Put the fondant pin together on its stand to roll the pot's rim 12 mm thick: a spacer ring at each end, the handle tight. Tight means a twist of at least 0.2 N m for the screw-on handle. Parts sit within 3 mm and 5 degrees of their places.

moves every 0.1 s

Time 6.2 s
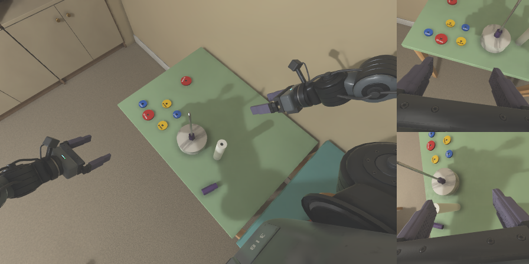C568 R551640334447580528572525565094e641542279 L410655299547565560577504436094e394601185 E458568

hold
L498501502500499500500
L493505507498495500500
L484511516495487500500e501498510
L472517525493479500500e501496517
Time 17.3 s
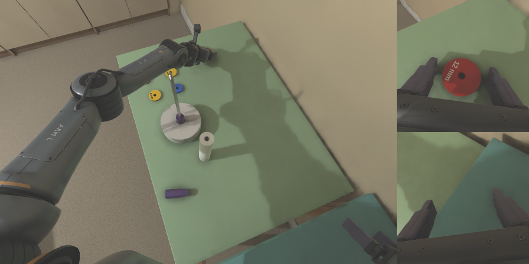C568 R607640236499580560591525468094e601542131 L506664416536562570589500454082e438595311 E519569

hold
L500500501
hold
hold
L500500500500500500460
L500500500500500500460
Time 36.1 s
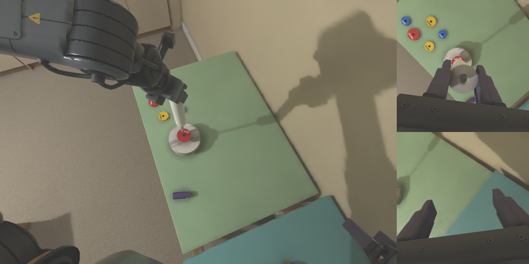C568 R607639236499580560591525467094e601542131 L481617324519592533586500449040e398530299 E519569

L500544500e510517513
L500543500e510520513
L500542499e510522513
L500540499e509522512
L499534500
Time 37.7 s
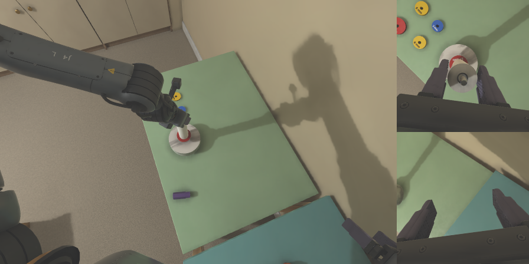C568 R607640236499580560591525468094e601542131 L481651324519592533586500449055e404550309 E519569

hold
L499497500
L498485498
L495471497
L489463503500498500500
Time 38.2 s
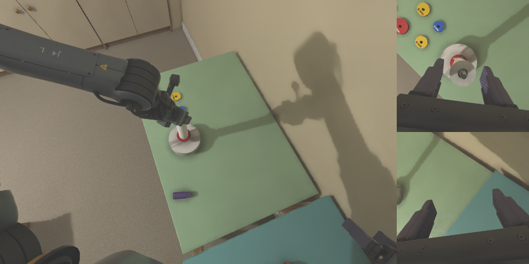C568 R607640236499580560591525468094e601542131 L480644323519592533586500449062e401546307 E519569

L484463511500497500520
L479478525500495500500
L475495538500493500500e481502491
L473509542500492500500
L473516541501493500500
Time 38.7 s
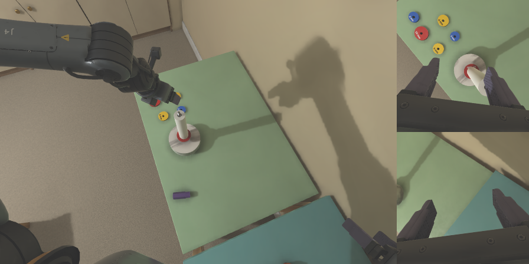C568 R607640236499580560591525468094e601542131 L469636338516592535591500459082e390544302 E519569

L475523537501493500500
L476528535501493500500e492524502
L477532533501493500500e495524503
L479535529500494500500e499522504
L481538527501494500500e500525504
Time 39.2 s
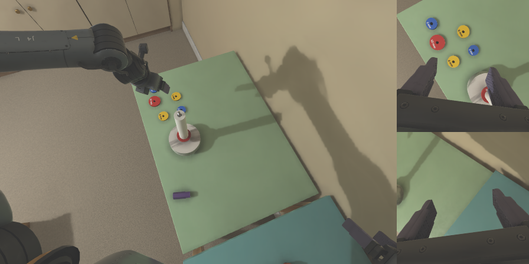C568 R607640236499580560591525468094e601542131 L455652357511592537596500470082e387556303 E519569

L482540525501494500500e500528503
L482542522501495500500e504526505
L484543521501495500500e508523506
L486544519501495500500e511523506
L487545517501495499500e513523506
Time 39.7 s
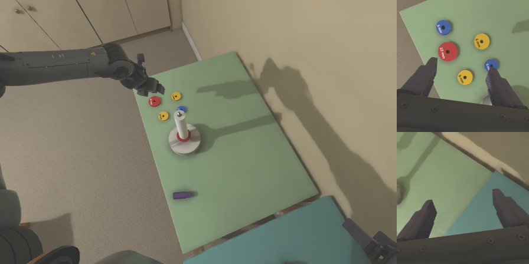C568 R607640236499580560591525467094e601542131 L446675370507592539598500481082e390570306 E519569

L487546516501495499500
L488546515500496500500
L490544513500497500500
L491539512501497499500e513532500
L493532509
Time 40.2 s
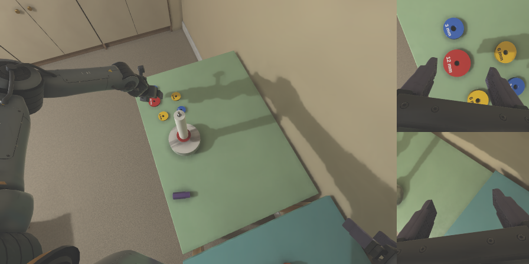C568 R607639236499580560591525467094e601542131 L439699378505592540599500488082e399585308 E519569

L495523506500499500500
L499511504500499500500
hold
hold
hold
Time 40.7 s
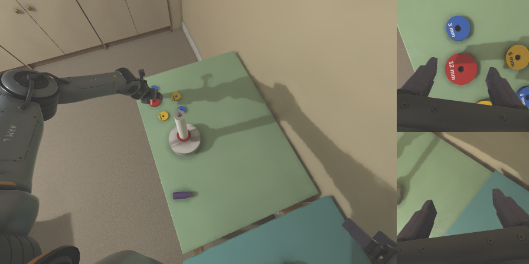C568 R607640236499580560591525468094e601542131 L437706380504592540599500489082e402590308 E519569

L501510503
L501519505
L501521503
L500517502
L499509500
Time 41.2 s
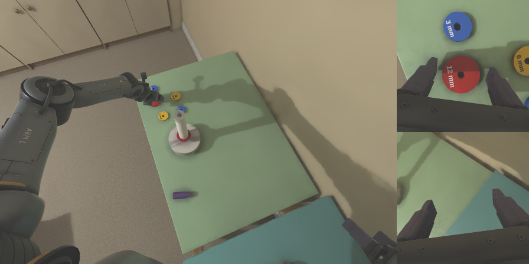C568 R607640236499580560591525468094e601542131 L438714382504592540599500490082e408597308 E519569

L500503500
hold
hold
L500500500500500500460
L500500500500500500460
L500499500500500500460
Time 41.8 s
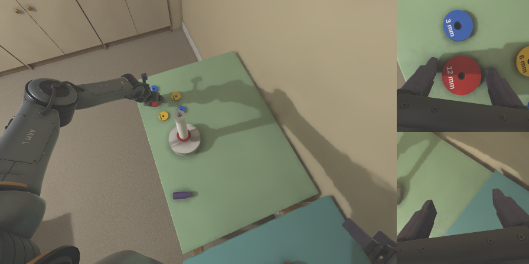C568 R607640236499580560591525468094e601542131 L438715382504592540599500489082e408598307 E519569

hold
L500500500
L500500500500500500460
L500500500500500500460
L500500500500500500490
L500498500500500500490
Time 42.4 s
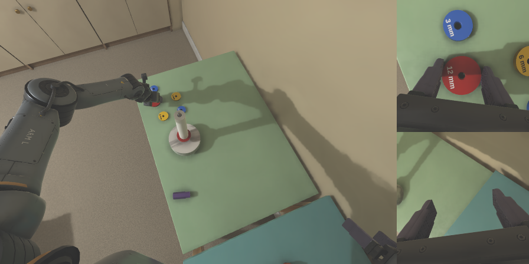C568 R607640236499580560591525468094e601542131 L438714382504592540599500490063e408597307 E519569

L500486498500500500490
L501471497
L502461493500501500500
L505456489500503500500
L507454485500503500500
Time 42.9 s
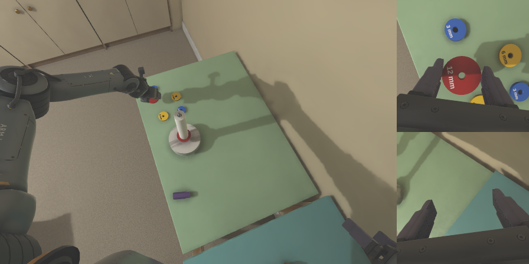C568 R607640236499580560591525468094e601542131 L439698378505591540599500488062e397586307 E519569

L508453483499503500500e477469495
L509453481499503500500e479469494
L510454480500503500500
L510455478500503500500
L511456477499504500500
